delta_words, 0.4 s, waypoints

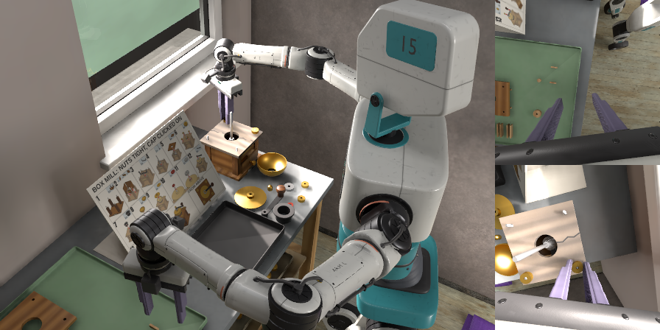R -71 1084 1520, 0 100 0, -60 0 80, 24. L -174 988 672, 0 100 0, 96 0 -27, 64. Base. Camera 1215, 0 65 76, 100 0 0

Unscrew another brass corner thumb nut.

R right 1 away 2 ccw 56 close 23 L right 0 B500500500
